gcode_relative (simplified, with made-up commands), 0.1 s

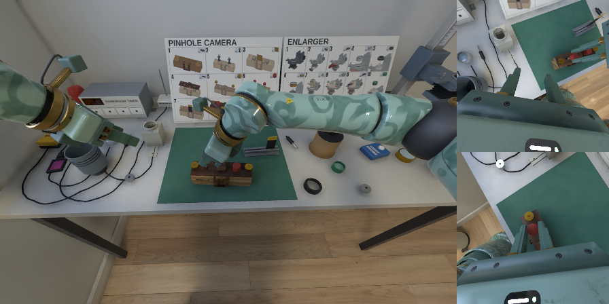R 502 75 102, 13 49 -86, 97 -26 0, 22. L 487 249 193, 46 -28 -84, -53 -85 0, 49. Base. Head 2 49. Camera 205 3 472, 65 2 -76, 4 -100 0

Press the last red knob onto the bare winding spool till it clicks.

T1 G91 G1 X0.0 Y0.0 Z0.0 A0.0 B0.0 C0.0 S0.4
